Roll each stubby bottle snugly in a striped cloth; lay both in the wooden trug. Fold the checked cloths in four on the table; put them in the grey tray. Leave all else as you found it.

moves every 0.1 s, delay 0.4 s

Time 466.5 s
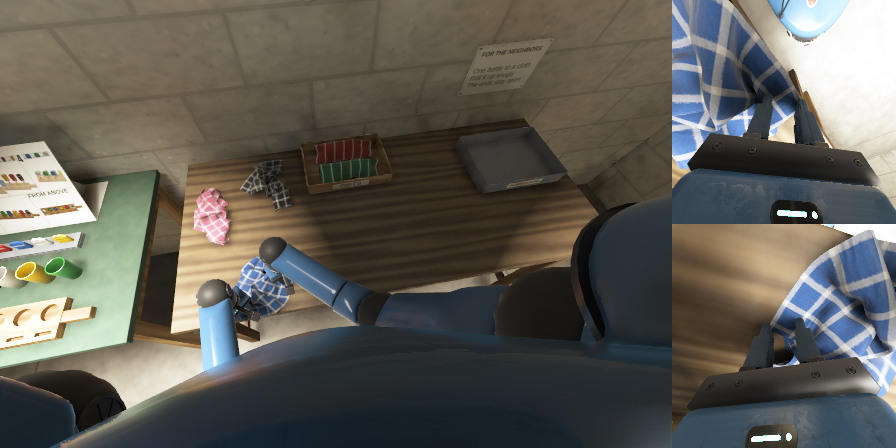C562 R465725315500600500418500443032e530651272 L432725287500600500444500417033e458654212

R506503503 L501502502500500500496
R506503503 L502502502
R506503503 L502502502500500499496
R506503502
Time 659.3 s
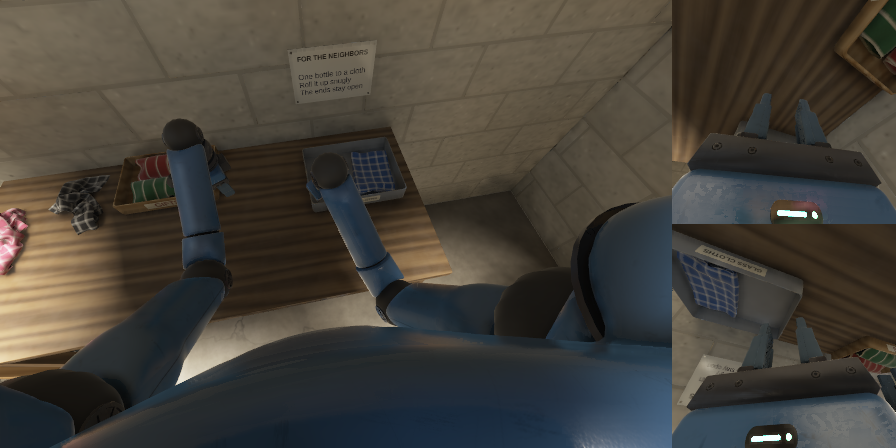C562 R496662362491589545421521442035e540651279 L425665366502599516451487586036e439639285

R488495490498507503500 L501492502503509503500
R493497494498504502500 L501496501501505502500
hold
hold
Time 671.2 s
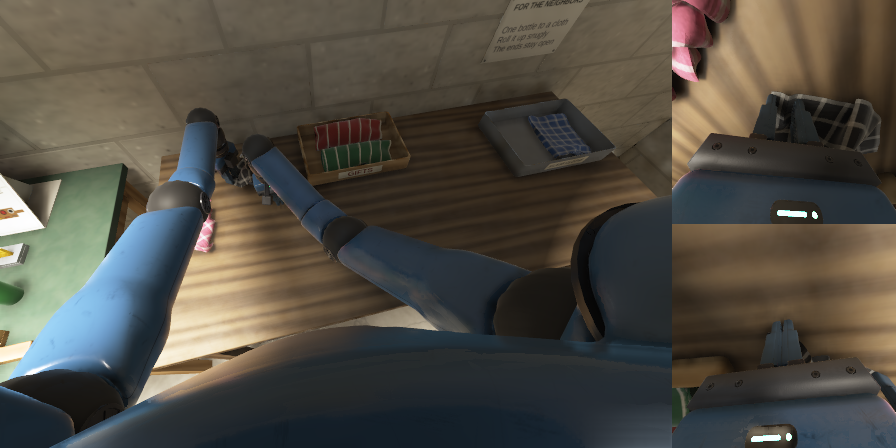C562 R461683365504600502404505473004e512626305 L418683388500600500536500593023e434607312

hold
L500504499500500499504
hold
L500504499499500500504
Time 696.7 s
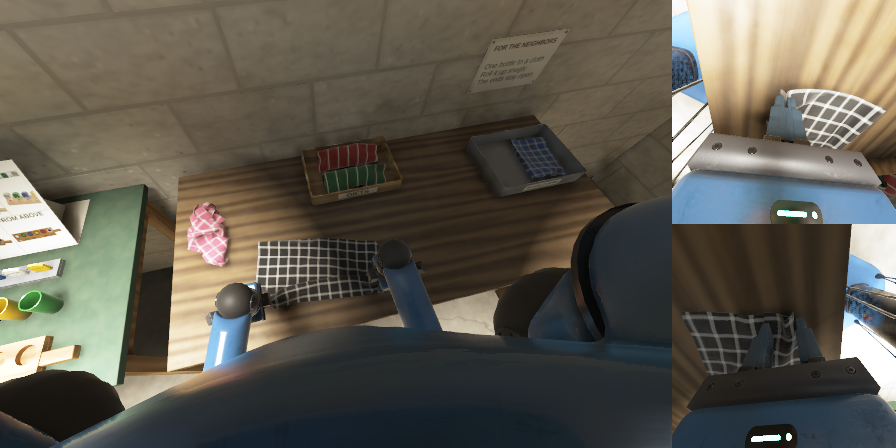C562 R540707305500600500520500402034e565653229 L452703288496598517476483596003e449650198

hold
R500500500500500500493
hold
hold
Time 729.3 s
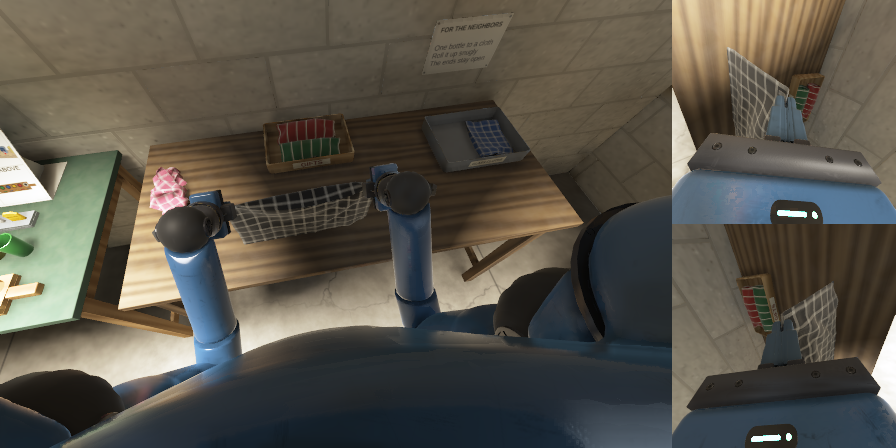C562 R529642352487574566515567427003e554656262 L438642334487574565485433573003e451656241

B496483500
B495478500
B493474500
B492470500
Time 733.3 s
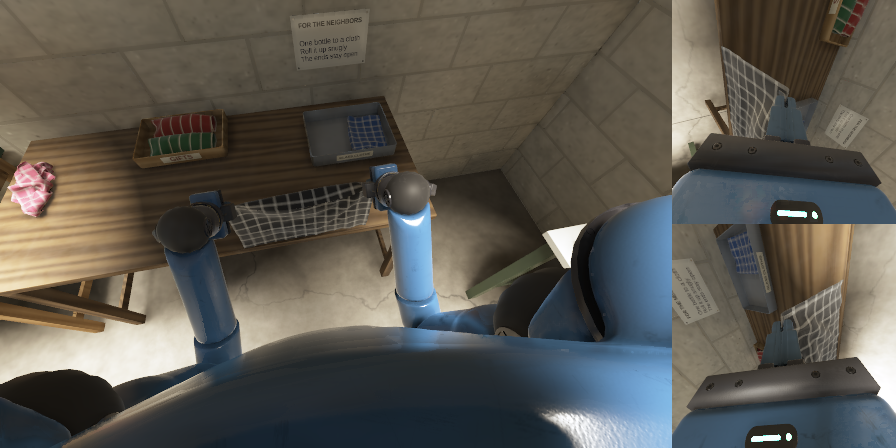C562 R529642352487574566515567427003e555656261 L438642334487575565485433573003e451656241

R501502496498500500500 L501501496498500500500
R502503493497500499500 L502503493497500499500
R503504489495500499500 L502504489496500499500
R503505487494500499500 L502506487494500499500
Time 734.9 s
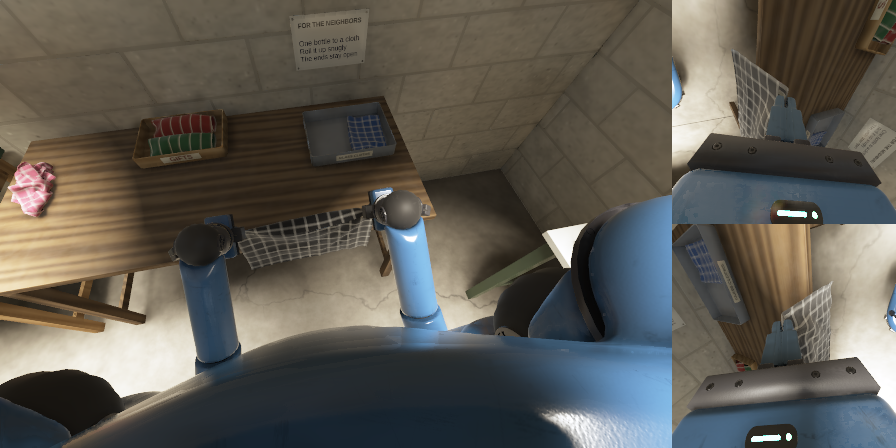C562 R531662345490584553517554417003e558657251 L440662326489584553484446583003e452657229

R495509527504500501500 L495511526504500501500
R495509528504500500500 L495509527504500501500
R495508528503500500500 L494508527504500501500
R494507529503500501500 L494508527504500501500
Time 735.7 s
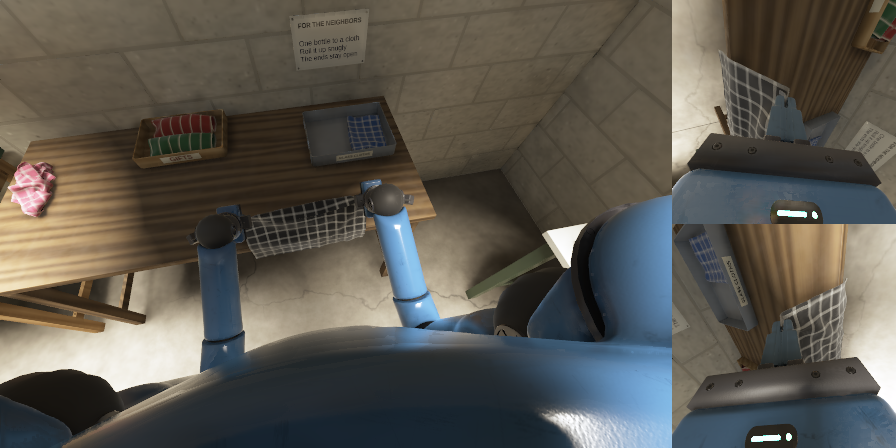C562 R527674365489580559516560422003e555656259 L436676346488580559485439578003e451657236

R496511522503500500500 L496509520503500500500
R496511520 L496510519502500500500
R496511520502500501500 L496510519502500501500
R496512520502500501500 L496510519502500501500
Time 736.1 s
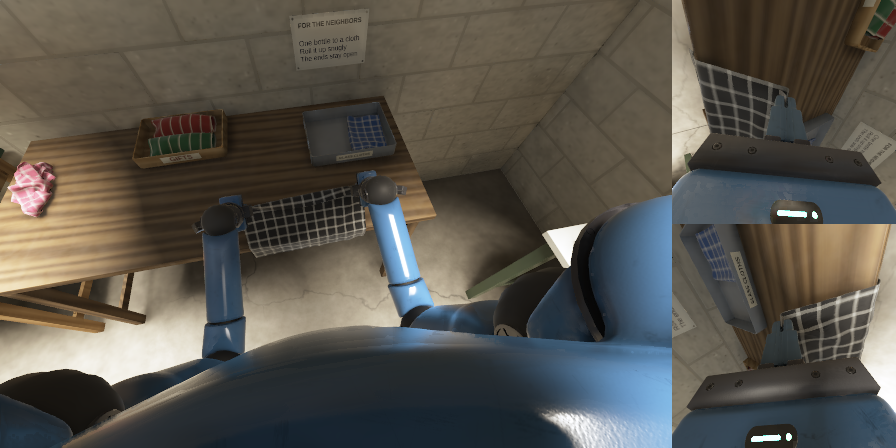C562 R524678377487577563515564425003e553656266 L433680357487577563485436575003e450656244

R496511520503500500500 L496510518502500500500
R497510518 L496509517502500500500
R497509515502500500500 L497508514502500501500
R498505511 L498505510
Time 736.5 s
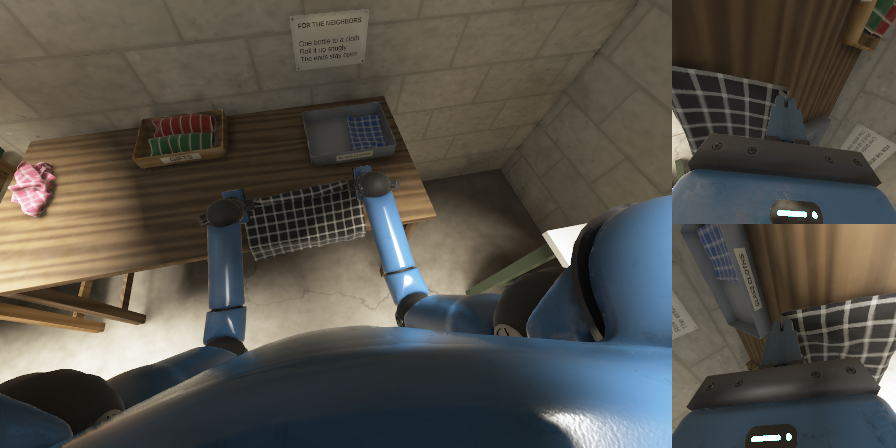C562 R522683387487575565515567427003e552654273 L432684367487575565485433573003e449655250

R499503506 L499503505501500500500
R500501502 L500501502
hold
hold
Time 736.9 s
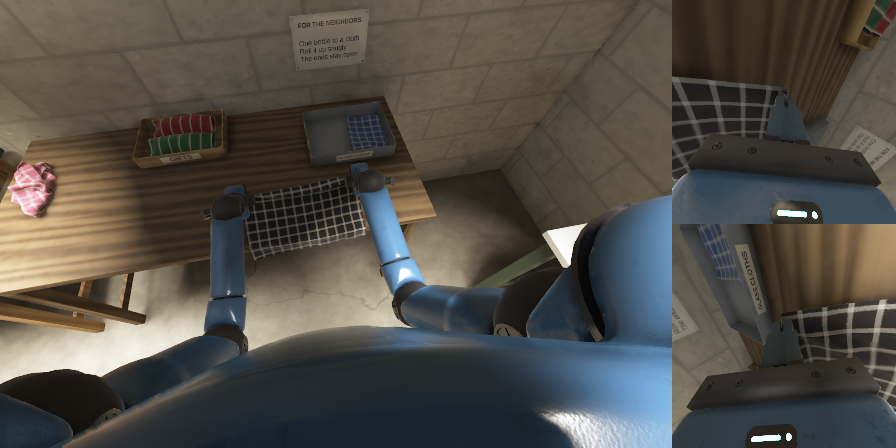C562 R521688395487572568515569429003e550653278 L430689374486573567486431571003e448653256

hold
hold
hold
R500500501 L499499501
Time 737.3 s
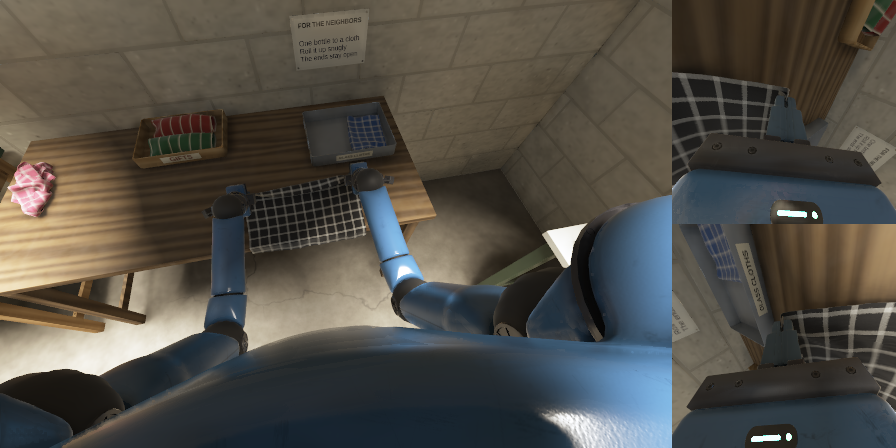C562 R520689397487572568515569429003e550652280 L430690376486572568486431571003e448653257

R500499502 L498499503
R500499503 L497499505
R499500504 L496499506
R499500503 L497500505
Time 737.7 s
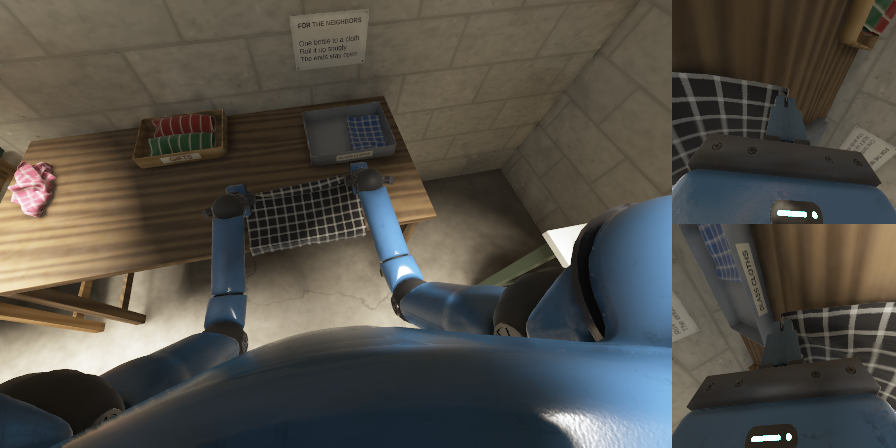C562 R521689397487572568515569429003e550652280 L430690376486572568486431571003e448653257

R500500501 L498500503
R501500498499500500500 L500499499499500500500
R502500493496500500500 L501500494497500499500
R503501487493500499500 L502502488493500499500
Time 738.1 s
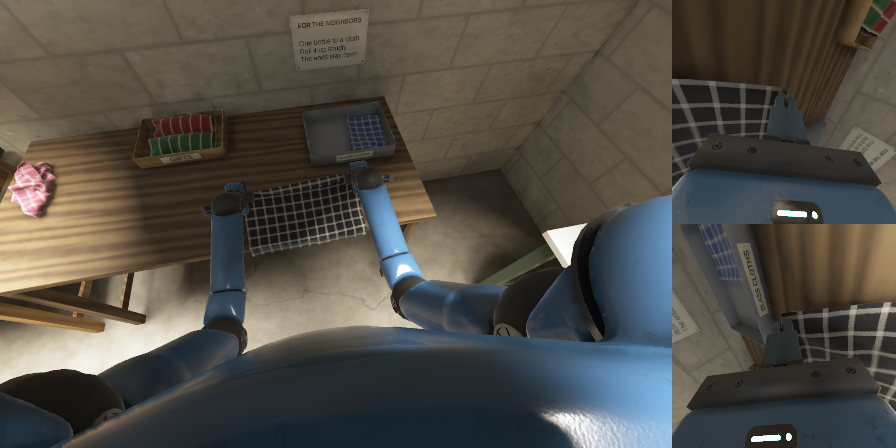C562 R520689398487572568515569429003e549652281 L428689378486572568486431571003e447653259

R503502482490500498500 L503503484489500498500
R504504477487500497500 L505504480487499497500
R505505474485500497500 L505505477486499497500
R505505473485500497500 L505505475485500497500
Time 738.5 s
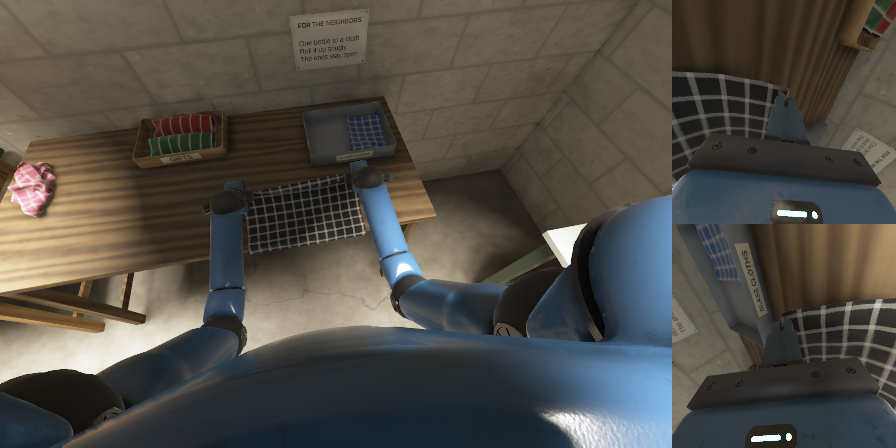C562 R521689397487574566515567427003e549652281 L428690378487574566485432572003e447652260

R506505474485500497500 L505505475485501497500
R505507474485500497500 L505506476485500497500
R505508475485500497500 L504508476485500497500
R504510477485500497500 L504510477485500497500
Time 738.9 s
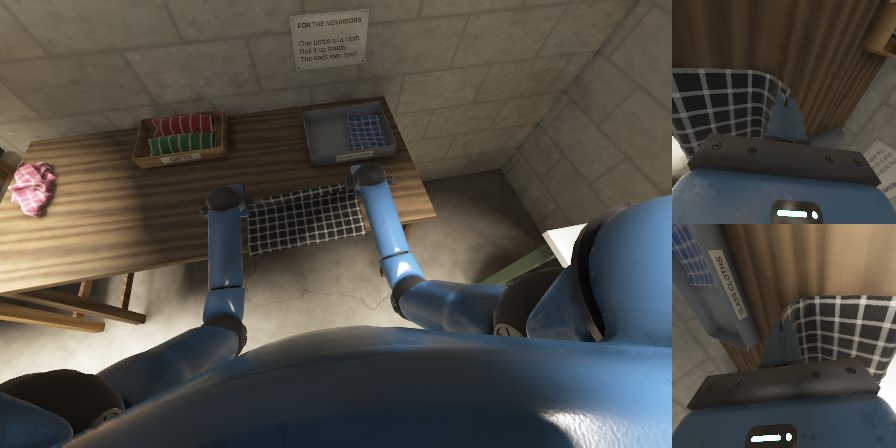C562 R522691388490585551517552416003e549652281 L430692369489585551483447583003e447652260

R504511478486500497500 L504511479486500497500
R504512480487500497500 L504512481487500498500
R504513481487500498500 L504512482487500498500
R504513483489500498500 L503512484489500498500
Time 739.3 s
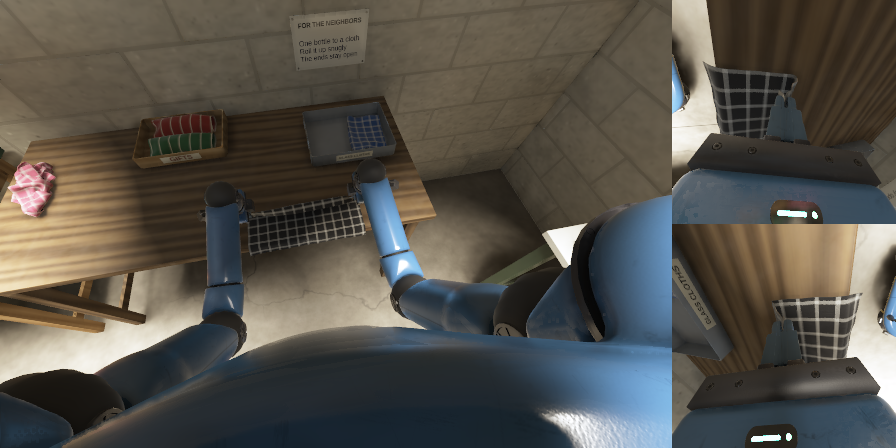C562 R525694376494595531519532407003e549652282 L432695358494595531481468593003e447652262

R503513486491500498500 L502512487491500498500
R502512489492500499500 L502511489492500498500
R502512491493500499500 L502511491493500499500
R502510492495500499500 L502510493495500499500
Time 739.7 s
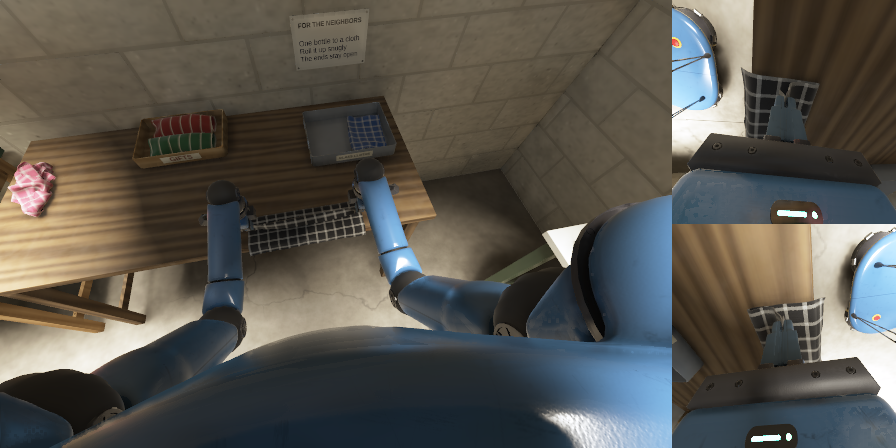C562 R527699367498599511520511403003e549651284 L434700349498599511480489597003e447651264

R501508494496500499500 L502508494496500499500
R501506495497500499500 L501506495497500499500
R500504497 L500503497498500500500
R500502498499500500500 L500501498499500500500
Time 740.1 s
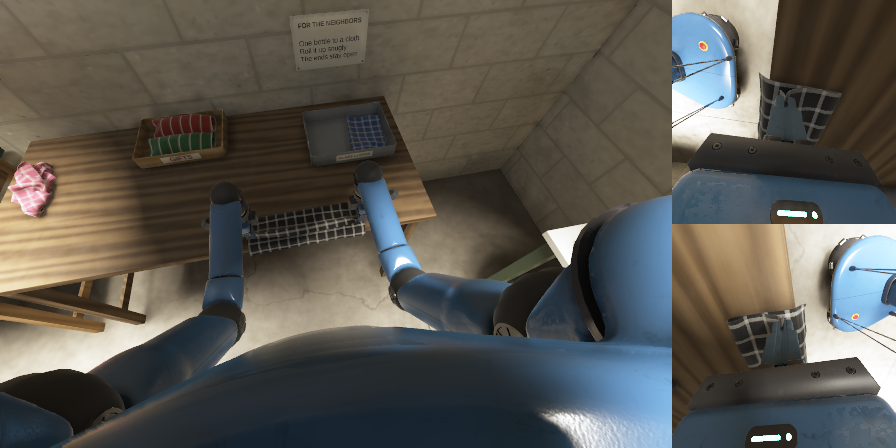C562 R528705362500600498520498402003e548650286 L435705344500600498480502598003e446650266

hold
L500500500
hold
hold
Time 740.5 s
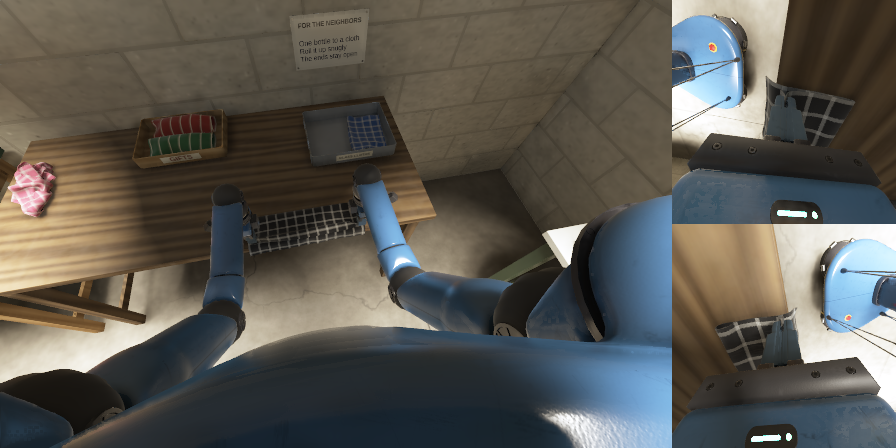C562 R528708359502600494520493402003e548650286 L435708342501600493480507598003e446650267

R500501500501500500500 L500501500501500500500
R500504499502500500500 L500503499502500500500
R501507498503500501500 L500507498503500501500
R501508497505500501510 L500509497504500501510
R501507497504500501507 L500507496504500501507
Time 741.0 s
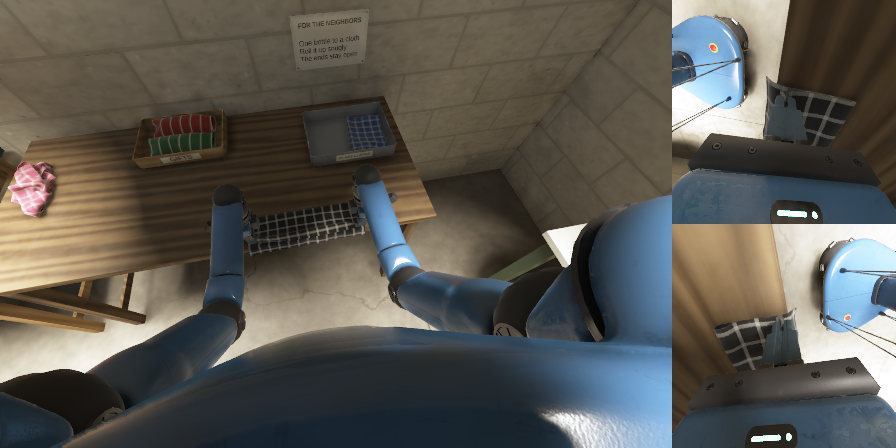C562 R528708359501600493520493402003e548650286 L435708342501600493480507598003e446650267

R501505495502500500517 L500504495503500501518
R502503495501500500500 L501502494
R501501495500500500520 L501501494500500500528
R501500494500500500500 L501500494
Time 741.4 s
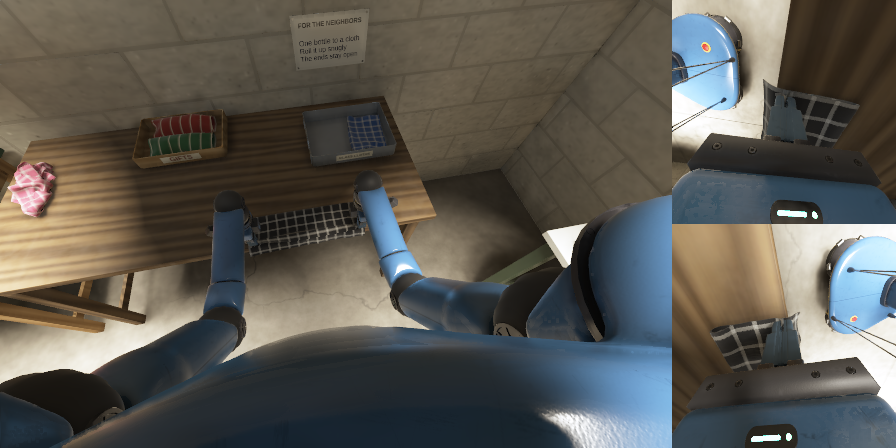C562 R528711359500600499520499402003e549651283 L435711341500600498480502598003e447651264

R501499494500500500518 L501500495500500500519
R501499494 L502499494
R501498494500500500504 L501497494500500500504
R502492495 L500492495
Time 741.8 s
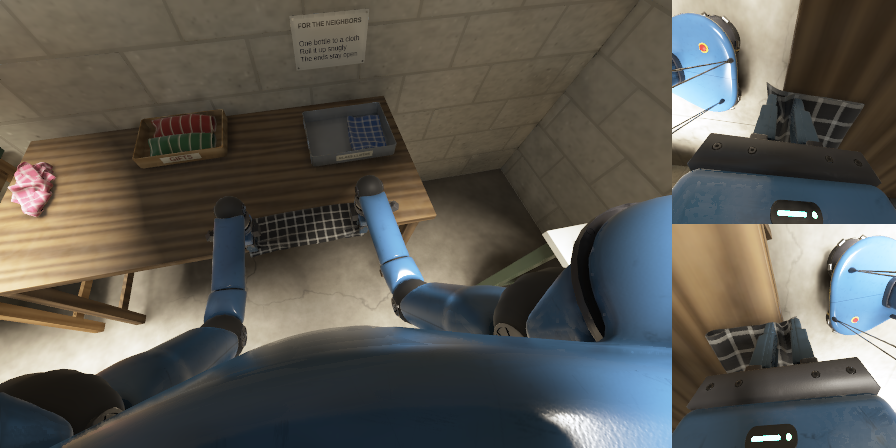C562 R529712356500600500520500402029e550653280 L436712339500600500480500598030e447652260

R502485497 L500486496
R500482497501500500500 L500482499500498500500
R498481496503500501504 L501480502500496500500
R494484494507500501500 L505482506500491500500
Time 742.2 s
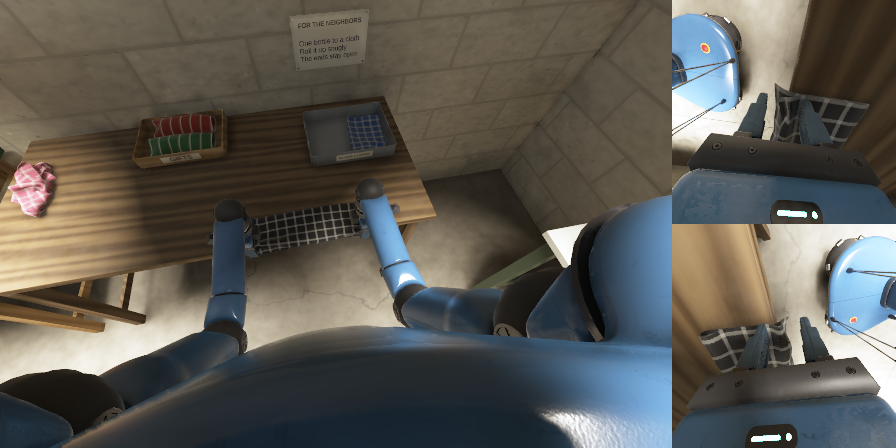C562 R530711354500600500520500402044e551653277 L436711336500600500480500598045e448653257

R489489493511500502500 L509487509500486500503
R486491492513500503500 L511489511500483500500
R485491492514500503503 L511490511500482500504
R485492491514500503500 L512490512500483500500
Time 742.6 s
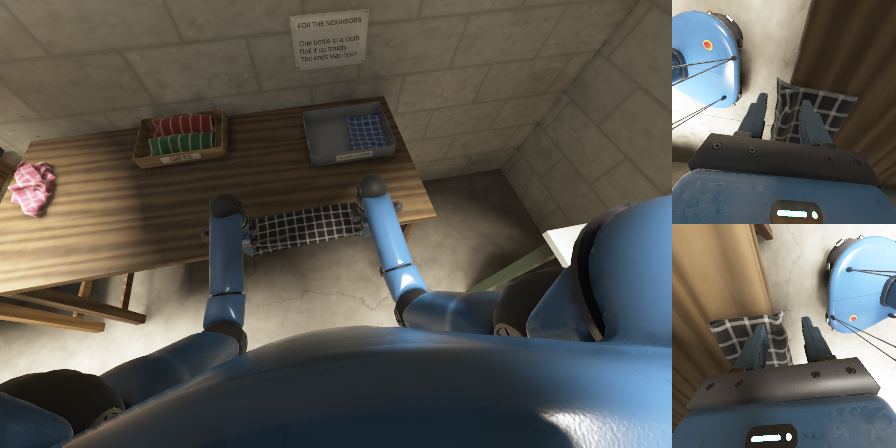C562 R529703352499600504520504402048e551654274 L437703336500600500475500597045e448653257

R485493491513500503500 L512491512500483499500
R485495492513500502500 L513493513500482499500
R484499493513500502503 L514496514500482500500
R483503493513500503500 L516498515500482500500
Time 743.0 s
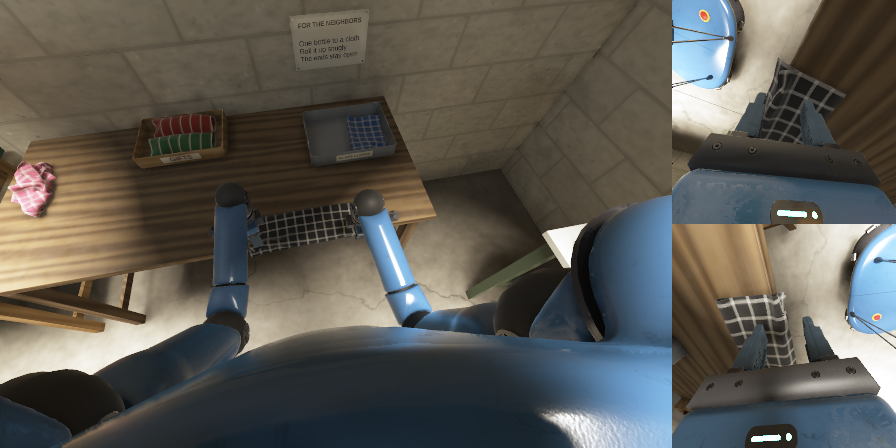C562 R523699349495597524519524405051e554656263 L441699341500600500451499587049e448652262

R483506493512500503500 L517501514500482500500
R484507493512500503500 L517502514500483500500
R484507494512500503500 L517502514500483500500
R484507493512500503500 L517502515500482500500
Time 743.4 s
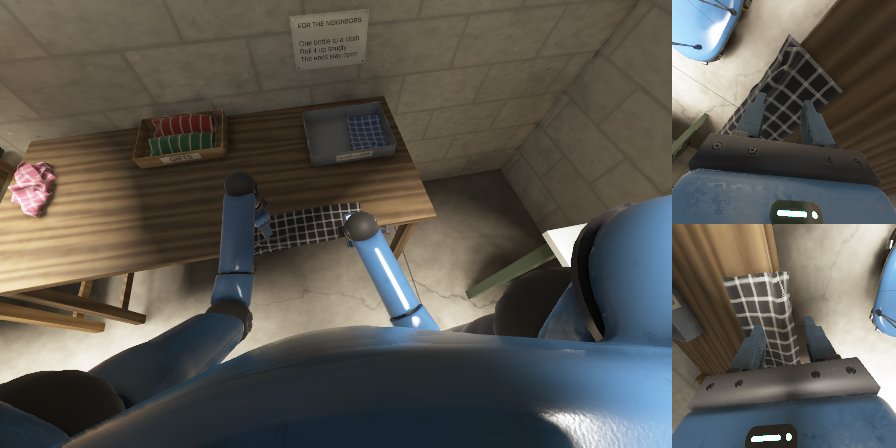C562 R516698345492590543518544412054e558657252 L447696348500600500429500571049e450650268

R483506493512500502503 L518502515500482500500
R483506493512499502500 L517502514500483500500
R484506493512499503504 L517501514501483499500
R488505494510500502500 L513501512501486499500
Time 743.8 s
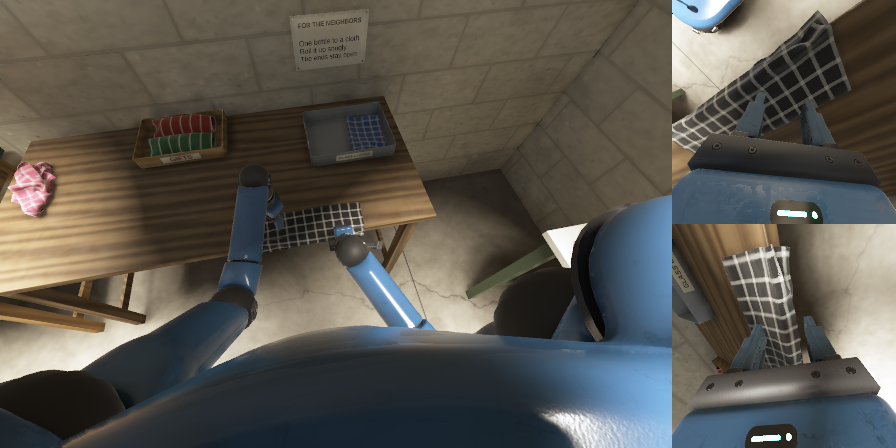C562 R509701342489580559515560421054e563656245 L455697354500600500413500549049e452647274

R492502496506500501500 L509501507500491500500
R495501498503500501500 L504500504500496500500
L501500501
hold
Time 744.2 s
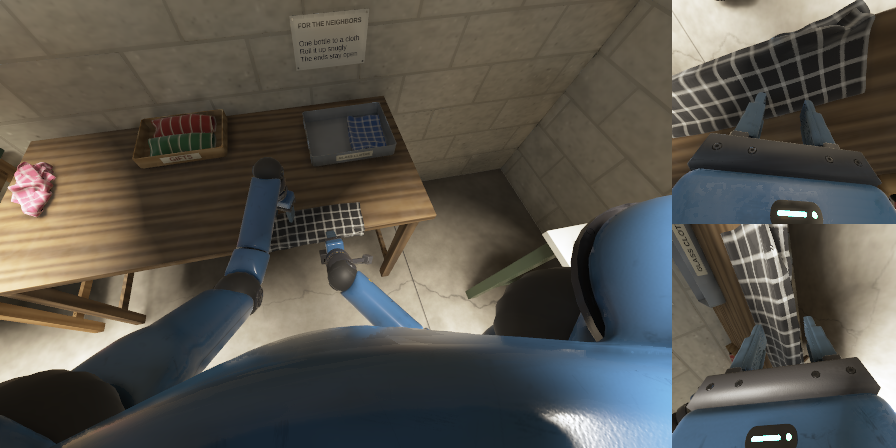C562 R501704339486568572513574434057e568655243 L463698360500600500403500524049e455643280

L500499499500500500500
hold
hold
R497504501502500500500 L504502503500497500500
R492508501504500501500 L508504507500493500500
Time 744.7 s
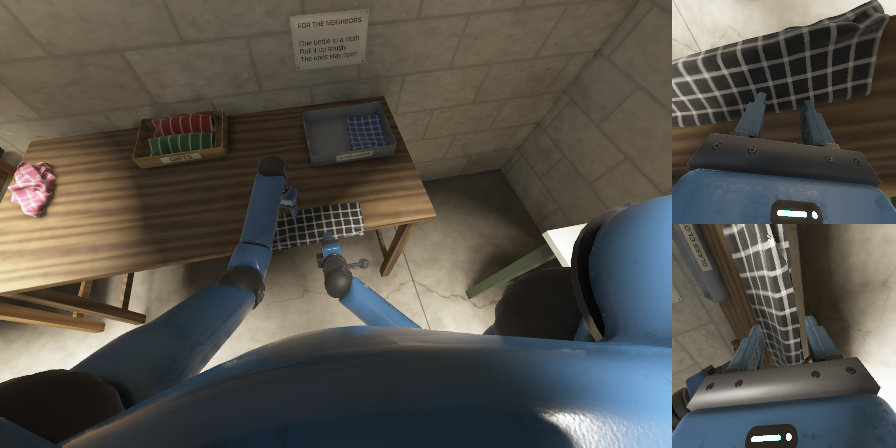C562 R500704338485564575513577437058e569655243 L464698362500600500402500519049e456641282

R486513502506500501500 L513506511500489500500
R482516502508500502503 L517508513500487500500
R482517502509500502500 L517509514500486500500
R482516503508500501500 L516509513501487500500
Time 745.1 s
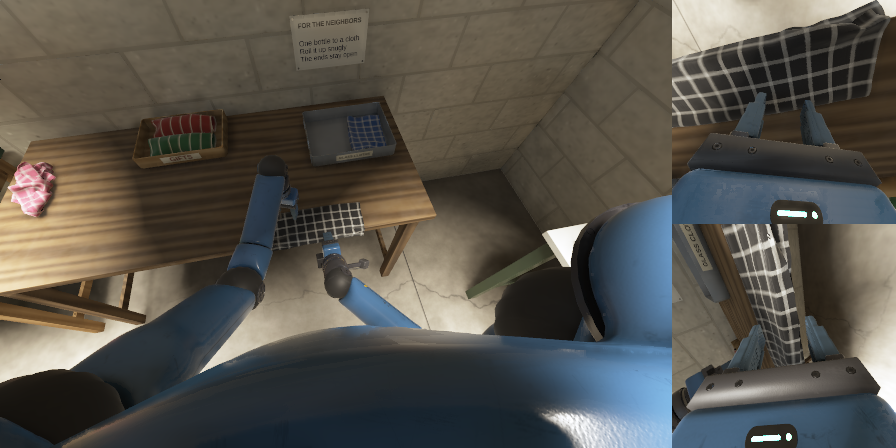C562 R499705339485563576512577438058e569655244 L465699362500600500401500517049e457641283

R482513505507499501500 L513510509501489500500
R484510506505499502500 L509510506500491500500
R486508507504500501500 L507509504500493500500
R488505510504500501500 L506509502500495500500
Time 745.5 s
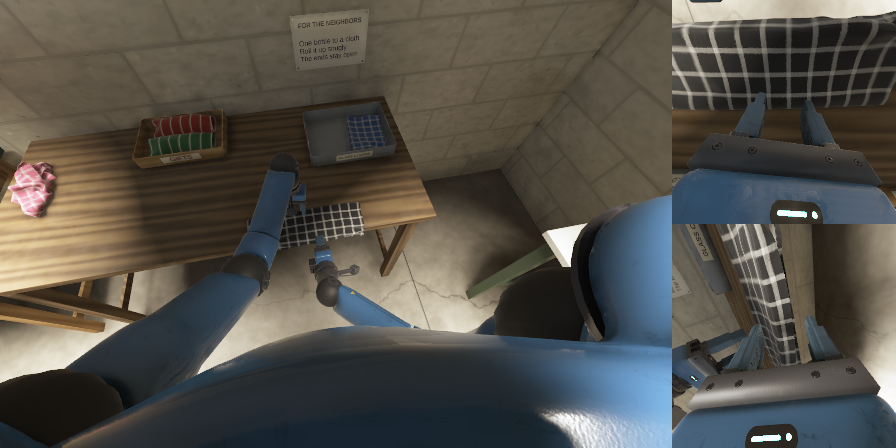C562 R492712339484554583510584447061e565656248 L471702368500600499400500498049e460636289

R492503512 L504505501500497500500
R496501513 L502502501
R497500514
R498500513
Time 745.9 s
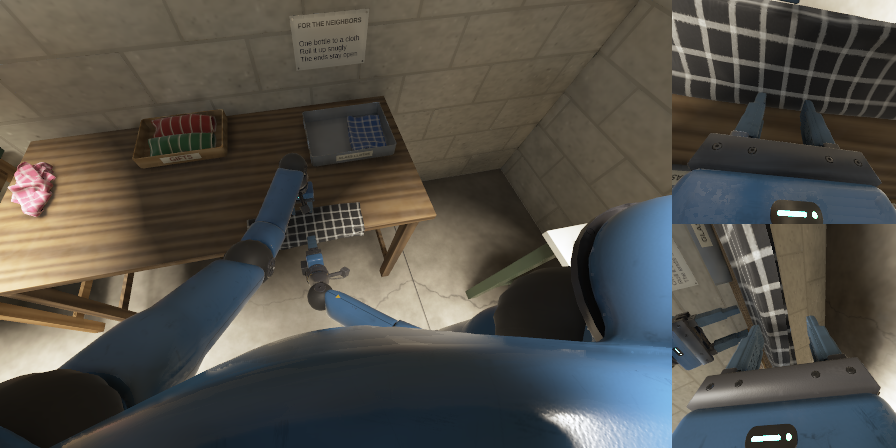C562 R485717342483546587509589455061e557657253 L476707371500600500401500483049e462632294

R498499511
R499498508500500500492
R500496501
R500494495
